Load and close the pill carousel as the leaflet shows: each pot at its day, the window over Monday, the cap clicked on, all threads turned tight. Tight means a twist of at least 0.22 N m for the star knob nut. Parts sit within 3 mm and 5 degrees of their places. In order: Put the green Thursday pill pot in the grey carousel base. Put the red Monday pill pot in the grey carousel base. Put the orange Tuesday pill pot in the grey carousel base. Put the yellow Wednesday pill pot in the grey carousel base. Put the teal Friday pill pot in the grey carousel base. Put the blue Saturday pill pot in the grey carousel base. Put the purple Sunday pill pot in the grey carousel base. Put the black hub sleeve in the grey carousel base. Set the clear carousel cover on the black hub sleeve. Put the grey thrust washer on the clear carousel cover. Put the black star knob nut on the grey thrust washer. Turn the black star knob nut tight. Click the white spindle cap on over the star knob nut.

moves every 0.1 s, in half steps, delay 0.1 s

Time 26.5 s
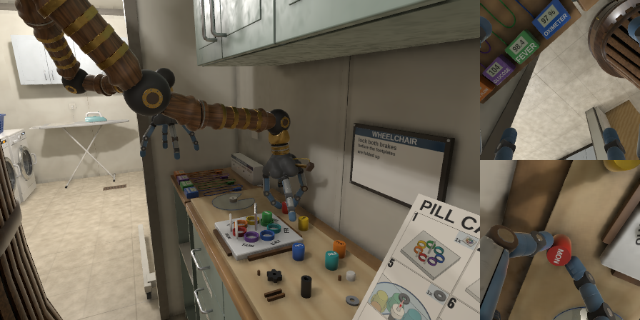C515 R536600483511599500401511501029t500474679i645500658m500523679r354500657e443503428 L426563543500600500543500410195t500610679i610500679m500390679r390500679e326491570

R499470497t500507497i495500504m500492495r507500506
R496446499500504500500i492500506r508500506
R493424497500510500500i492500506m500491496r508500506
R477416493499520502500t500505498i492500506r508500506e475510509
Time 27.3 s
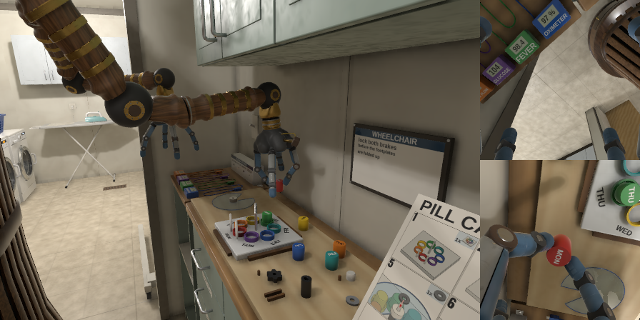C515 R524577479511599497406511534026t500476678i630500669m500522677r371500670e426513424 L426563543500600500543500410195t500610679i610500679m500390679r390500679e326491570

R415504438499556502500i494500504r509500505
R423508429499554504500i494500504r509500504
R433510420499554504500i493500504r507500503
R445512412499556504500i493500504
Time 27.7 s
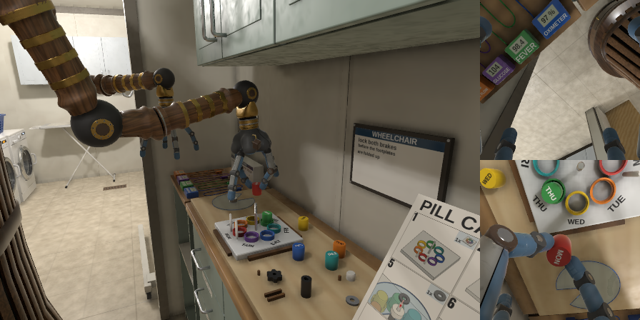C515 R506578465509599493428511569026t500476677i622500674m500522677r382500676e412522410 L426563543500600500543500410195t500610679i610500679m500390679r390500679e326491570

R456516405499556504500
R466524407499552502500
R477538418499544502500
R486546438499532502500
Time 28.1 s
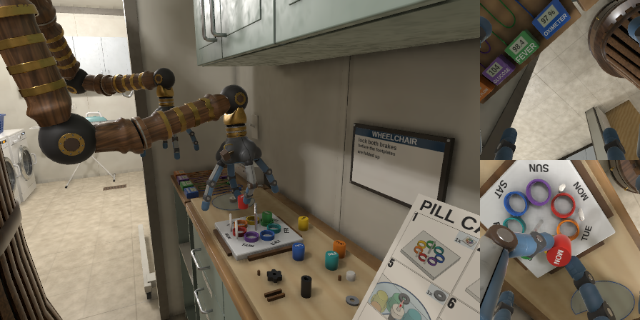C515 R497582446506599490461511591026t500476677i617500677m500522677r384500676e406526396 L426563543500600500543500410195t500610679i610500679m500390679r390500679e326491570

R494542465499516502500
R497528486
R497512497
hold
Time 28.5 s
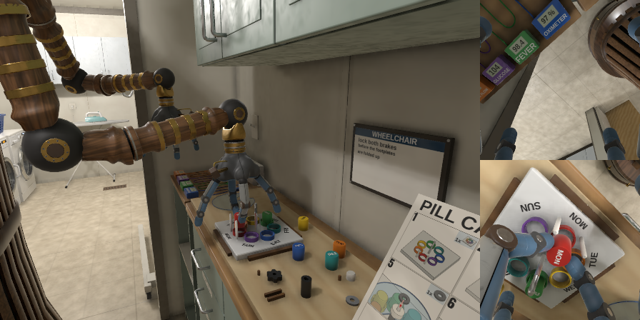C515 R496590440503599490471511595026t500476677i616500677m500522677r384500676e405526393 L426563543500600500543500410195t500610679i610500679m500390679r390500679e326491570

hold
hold
R499510497
R498522499
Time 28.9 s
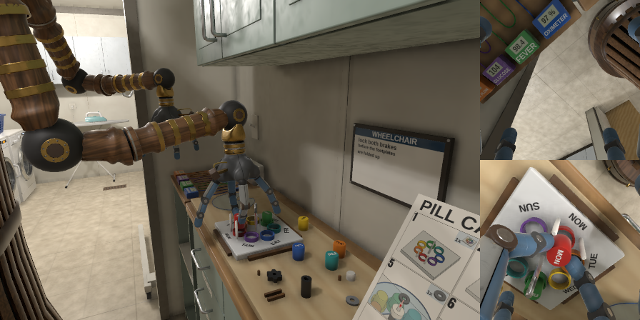C515 R496590440503599490471511595026t500476677i616500677m500522677r384500676e405526393 L426563543500600500543500410195t500610679i610500679m500390679r390500679e326491570

R498524499
R498518499t500504498i499500500m500494497
R499512497t500501499i499500500m500498499
R499508497t500499500i501500500m500501500
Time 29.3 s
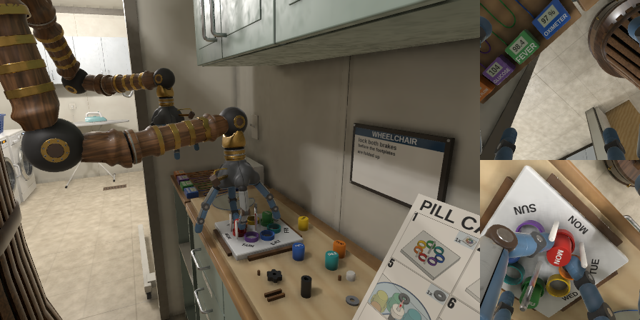C515 R496595440503599490471511595026t500476678i616500677m500522677r384500676e405526393 L426563543500600500543500410195t500610679i610500679m500390679r390500679e326491570

R499504497t500499500i501500500m500501500
Rt500499500m500502500
hold
hold
R500478496
